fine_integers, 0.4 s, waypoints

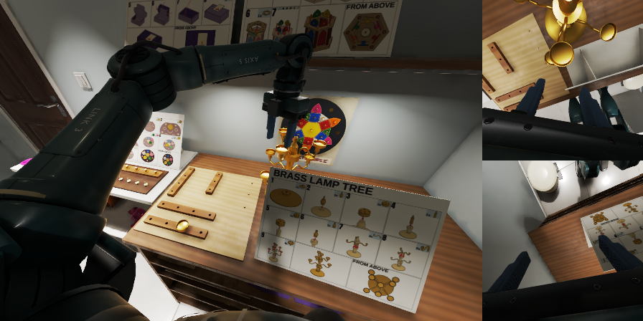R 349 -401 416, -1 0 -100, 0 100 0, 110. L 534 115 341, 0 2 -100, -45 -89 -1, 55. Base. Head 25 35. Camera 109 37 556, 74 35 -57, 42 -91 0
34913,-40064,41607,-2,-31266,24,11000,53389,11502,34065,-30433,7167,94,5550,0,0,0,4365,6122

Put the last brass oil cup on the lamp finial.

34904,-40044,41657,-2,-31272,33,11000,45796,15358,34463,-30264,7135,1582,5550,0,1,-2,4345,6117
